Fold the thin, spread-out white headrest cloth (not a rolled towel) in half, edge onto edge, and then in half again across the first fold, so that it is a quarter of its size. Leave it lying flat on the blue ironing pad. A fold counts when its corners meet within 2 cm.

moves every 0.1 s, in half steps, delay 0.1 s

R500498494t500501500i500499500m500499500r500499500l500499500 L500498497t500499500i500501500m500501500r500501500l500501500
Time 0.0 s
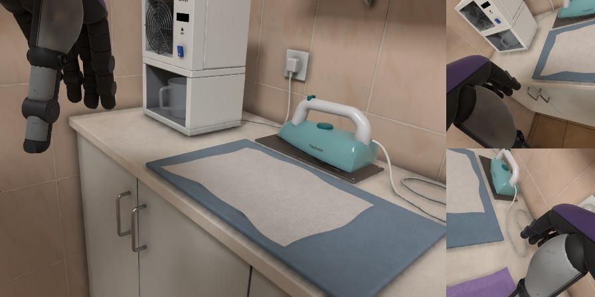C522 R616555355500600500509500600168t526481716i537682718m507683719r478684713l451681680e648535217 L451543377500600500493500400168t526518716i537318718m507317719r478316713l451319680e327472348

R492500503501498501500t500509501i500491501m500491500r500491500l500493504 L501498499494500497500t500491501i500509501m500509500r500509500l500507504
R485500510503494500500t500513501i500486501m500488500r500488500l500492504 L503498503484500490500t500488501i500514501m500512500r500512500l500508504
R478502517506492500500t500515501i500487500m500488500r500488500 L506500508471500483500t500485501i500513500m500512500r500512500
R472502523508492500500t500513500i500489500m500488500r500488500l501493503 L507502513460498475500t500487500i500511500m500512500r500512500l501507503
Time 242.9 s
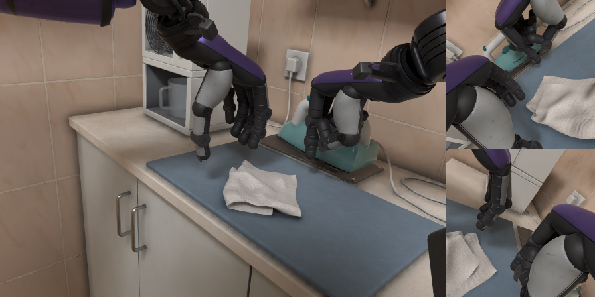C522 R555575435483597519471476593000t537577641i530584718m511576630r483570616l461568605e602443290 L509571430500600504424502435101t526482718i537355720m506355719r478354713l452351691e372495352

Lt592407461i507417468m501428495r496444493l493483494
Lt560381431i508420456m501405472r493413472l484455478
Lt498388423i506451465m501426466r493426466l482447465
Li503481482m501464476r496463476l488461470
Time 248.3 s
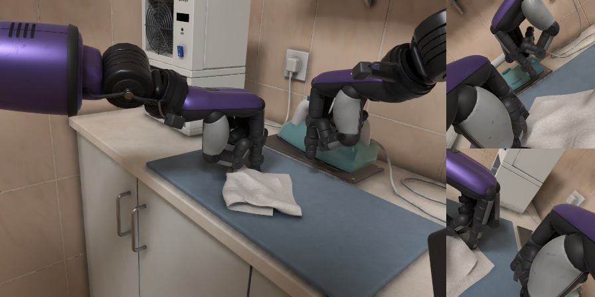C522 R555574435483597520471476593000t537577641i530584718m511576630r483570616l461568605e602443290 L523586434539590519426543447000t536423640i530416718m511424630r482430616l461432605e358523355

R492504453514506503500
R488504455514506505500
R485508455513506507500e576604471 Li500502499
R482512452513504507500e560596475
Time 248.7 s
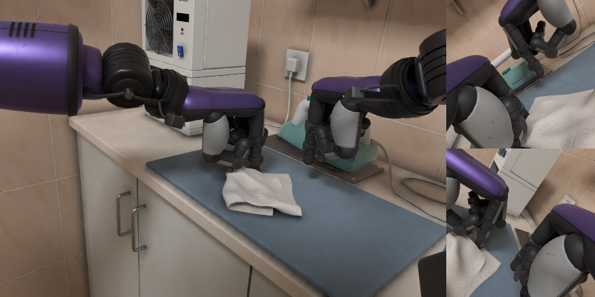C522 R553575427484594531478466591000t537577641i530584718m511576630r483570616l461568605e621457278 L523586434538590519426542447000t536423640i530417718m511424630r482430616l461432605e358523355

R472518448511502505500
R465526447507500504500 L497500494
R467534457
R473536471 Li500504498
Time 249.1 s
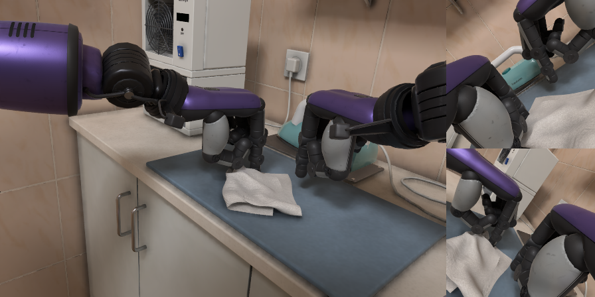C522 R547579417484591539481458589000t537577641i530584718m511576630r483570616l461568605e634475268 L523586434538590519426542447000t536423640i530417718m511424630r482430616l461432605e358523355

R481532482 L500502494i501505498
R489520489499498504500 Li501507497
R494508492 Li501510497
Li502510496
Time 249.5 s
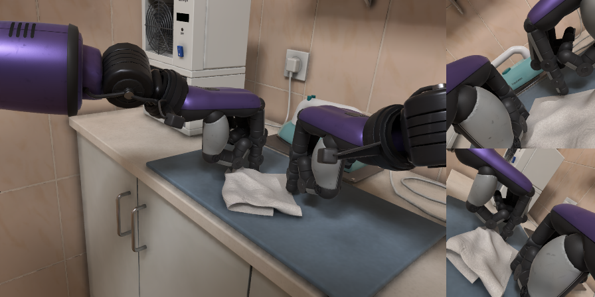C522 R543585414482591538481459589000t537577641i530584718m511576630r483570616l461568605e635482268 L523586434538590519426542447000t536423640i531421716m511424630r482430616l461432605e358523355

Li501507497
Li500502499
hold
hold
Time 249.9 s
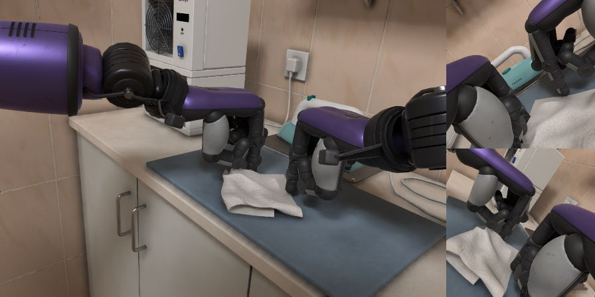C522 R543585413481591538481459589000t537577641i530584718m511576630r483570616l461568605e636482268 L523585434538590519426542447000t536423640i532426714m511424630r482430616l461432605e358523355

R500500497 Li500499500
R500504497
R501504499
R501502499
Li500501500
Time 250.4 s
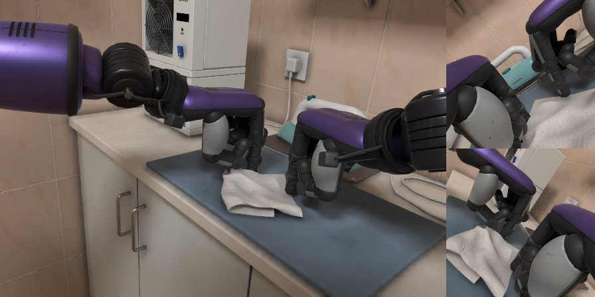C522 R543586413481591538481459589000t537577641i530584718m511576630r483570616l461568605e636483268 L523586434538590519426542447000t536423640i532426714m511424630r482430616l461432605e358523355

hold
Li500502499
hold
hold
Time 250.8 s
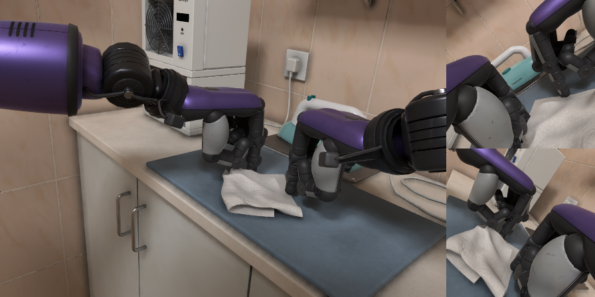C522 R543586413481591538481459589000t537577641i530584718m511576630r483570616l461568605e636483268 L523585434538590519426542447000t536423640i532426714m511424630r482430616l461432605e358523355

R501502496i500499500
R498502490 Li500502499
R497500483
R497500480 Li500503499
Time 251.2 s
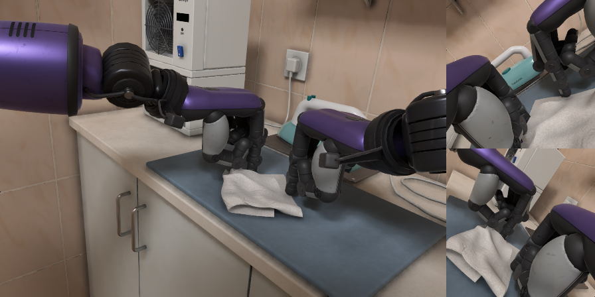C522 R543586412481590538481458589000t537577641i530584718m511576630r483570616l461568605e636483268 L523586434538590519426542447000t536423640i532426714m511424630r482430616l461432605e358523355

R497502480 L498502493
R497502483 Li501504498
R497500483
hold
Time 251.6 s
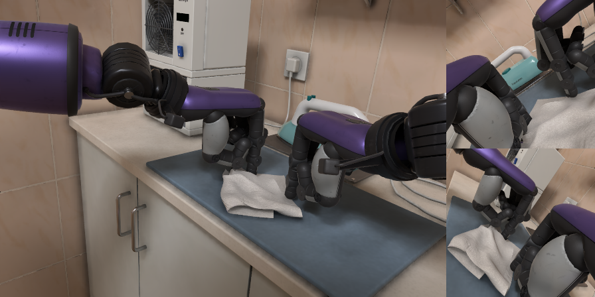C522 R542586409481590539481458589000t537577641i530583718m511576630r483570616l461568605e637484265 L523586434538590519426542447000t536423640i532427713m511424630r482430616l461432605e358523355

hold
Ri500501500
hold
R500492500 Li500503499
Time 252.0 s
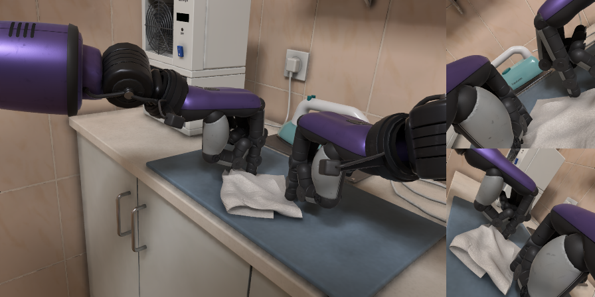C522 R542586408481590538481458589000t537577641i530582717m511576630r483570616l461568605e638484265 L523586434538590519426542447000t536423640i533428713m511424630r482430616l461432605e358523355

R503478506i499503501
R505468521
R502472549499500499500i499503501
R500488572
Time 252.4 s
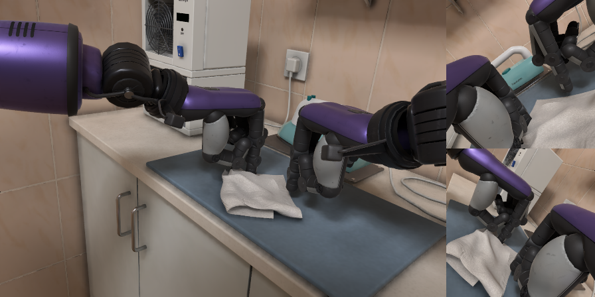C522 R542582412481590538481458589000t537577641i530582718m511576630r483570616l461568605e637482265 L523585434538590519426542447000t536423640i532429713m511424630r482430616l461432605e358523355

R497506578 L499504496i500502499
R497514564501500499500 Li500501499
R498516540
R499512518 Li499500500
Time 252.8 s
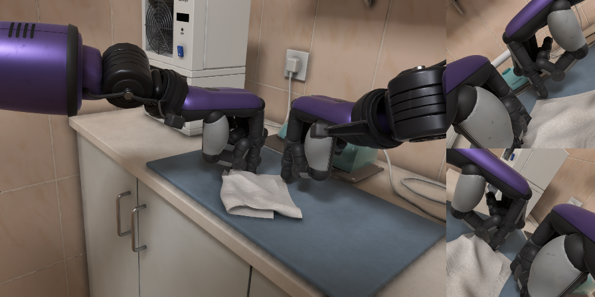C522 R542584427481592535479461590000t537577641i530583718m511576630r483570616l461568605e628476279 L523586434539590519427543447000t536423640i532429712m511424630r482430616l461432605e358523355

R500506503
R501500499504502501500 Li500501500
hold
L500502494
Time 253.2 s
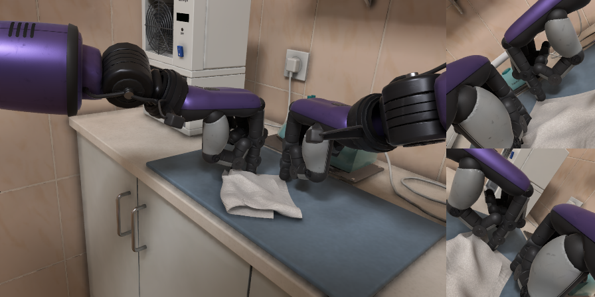C522 R542585429481591537480460590000t537577641i530583718m511576630r483570616l461568605e628479281 L523585434538590519426542447000t536423640i532429713m511424630r482430616l461432605e358523355

Li499499500
R497498497
R494500497 Li499498501
R494504497
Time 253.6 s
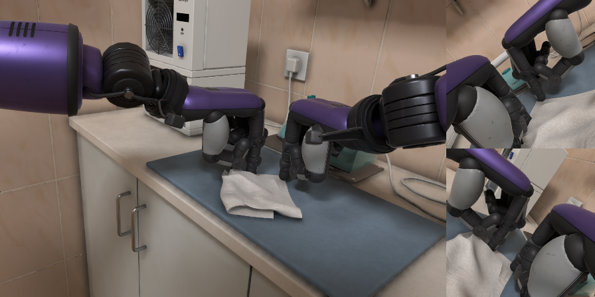C522 R542586429481591537480460589000t537577641i530583718m511576630r483570616l461568605e628480281 L523586434538590519426542447000t536423640i532428713m511424630r482430616l461432605e358523355

R496504499
R499504499
Li499498501
Ri500502501 Li499497501
hold
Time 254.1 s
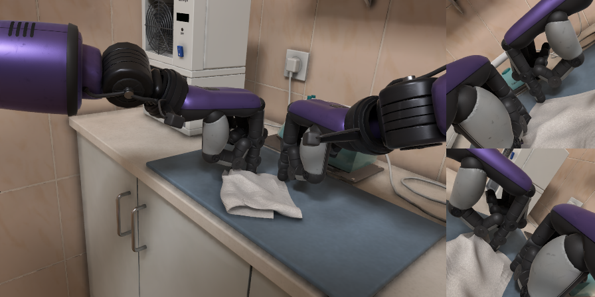C522 R541586429481591537480459589000t537577641i530583718m511576630r483570616l461568605e628481281 L523585434538590519426542447000t536423640i532428713m511424630r482430616l461432605e358523355

Li499497501
Ri499502501 Li499497501
hold
R501502499 L501502496
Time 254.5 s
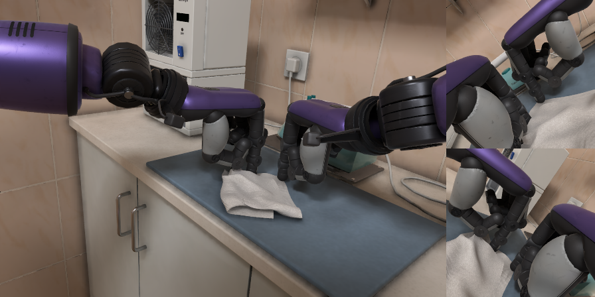C522 R541586429481591537480459589000t537577641i530583718m511576630r483570616l461568605e628481281 L523586434538590519426542447000t536423640i532426713m511424630r482430616l461432605e358523355

R507502501 L506502500
R513502504i499503501 L511502503i499498501
R517502505i499504501 L514502503i499499501
R517502505 L516502501
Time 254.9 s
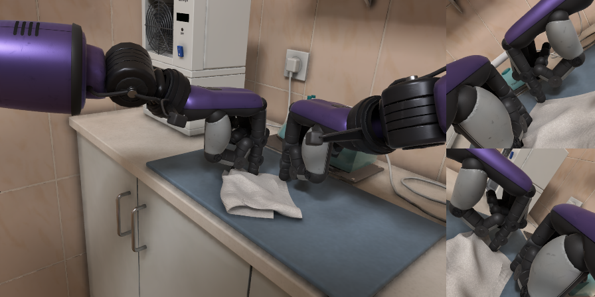C522 R542586430481591537480459589000t537577641i530583718m511576630r483570616l461568605e628481281 L524586435538591519426542447000t536423640i532427713m511424630r482430616l461432605e359522354

R518502507 L514502503i499499500
R517502508 L514500503i499498501
R516502507 L514500503i499496501
R514502505i499505502 L513500501
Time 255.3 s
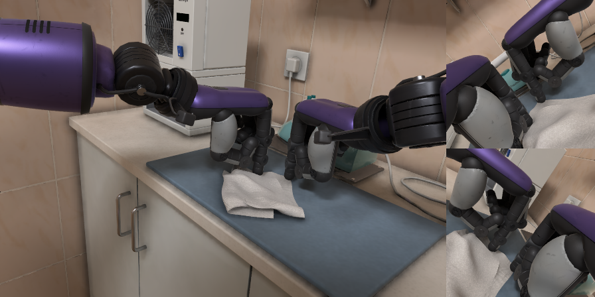C522 R545586431481591537480460589000t537577641i530582717m511576630r483570616l461568605e629481281 L527585437538591518426542447000t536423640i532428713m511424630r482430616l461432605e363521354

R511502503i499506502 L507498498i499496501
L503498497
Li499498501
Li499500500
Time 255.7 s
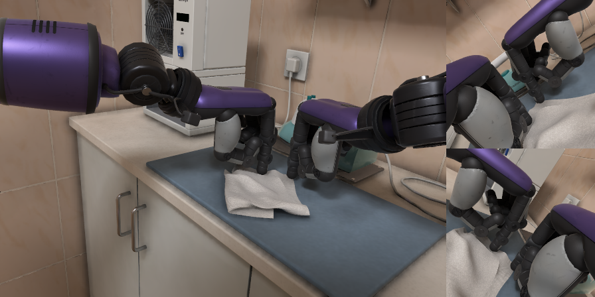C522 R547586432481591537480459589000t537577641i530585718m511576630r483570616l461568605e629480281 L529586437538591519426542447000t536423640i532425714m511424630r482430616l461432605e366521354

Li500502500
L497492494i500503499
Ri500501500 L493472496i500503499
L484454496497498503500i499496502
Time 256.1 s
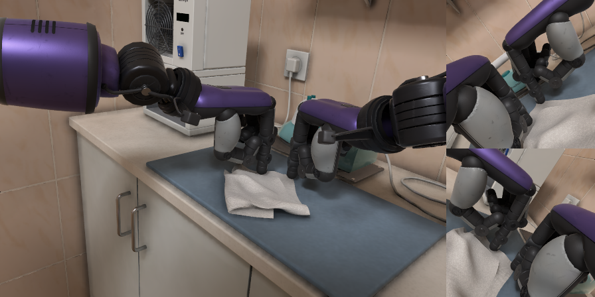C522 R547586432481591537480459589000t537577641i530585718m511576630r483570616l461568605e629480280 L529584437538590519426542447000t536423640i532427713m511424630r482430616l461432605e365521354

L463444492493496513500i498491504
Ri500499500 L446450484489494523500i498491503
Ri500498500 L437462481486492531500i499495502
Ri500499500 L439478480485494533500
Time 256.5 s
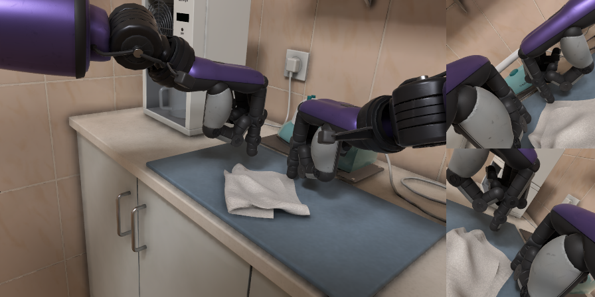C522 R547586432481591537480460589000t537577641i530585718m511576630r483570616l461568605e629480281 L519574436528594516425532442000t536423640i531419717m511424630r482430616l461432605e361510355

L452490484486496526500
Ri500499500 L466496489490496519500
L483498495495498511500
hold
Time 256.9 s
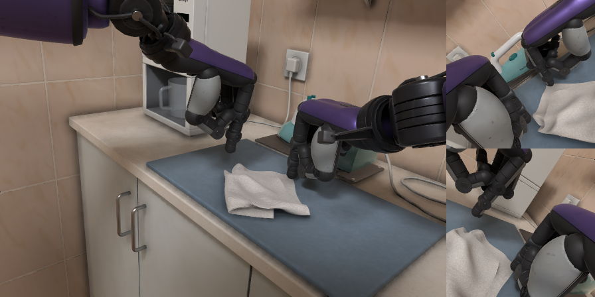C522 R547586432481591537480459589000t537577641i530585718m511576630r483570616l461568605e629480281 L509572434513599510424517437000t536423640i530418717m511424630r482430616l461432605e361500354

Ri500499499
Ri500498499
hold
Ri501494498
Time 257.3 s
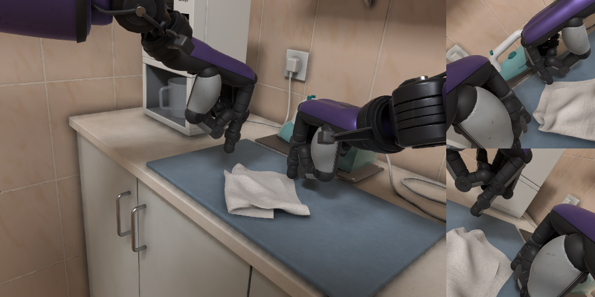C522 R547586432481591537480459589000t537577641i530585718m511576630r483570616l461568605e629481281 L509573433512599509423515437000t536423640i530418717m511424630r482430616l461432605e362500354

Ri501495498 L501500496
Ri501495498
Ri500498499
Ri500497499
Ri501495498
Ri501493497
R500502492i501491497
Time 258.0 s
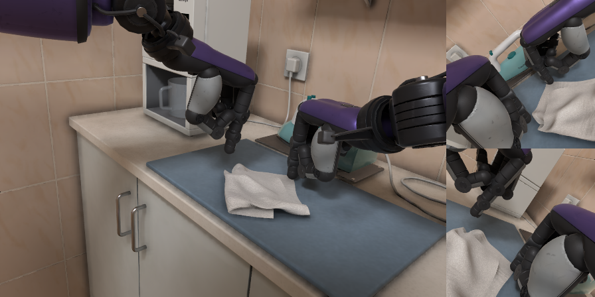C522 R547586432481591537480459589000t537577641i530582717m511576630r483570616l461568605e629481281 L509573433512599509423515437000t536423640i530418717m511424630r482430616l461432605e363500354

R497502486i501491497
R495502482i502491496
R495502482i502490495
R494502480i502491496
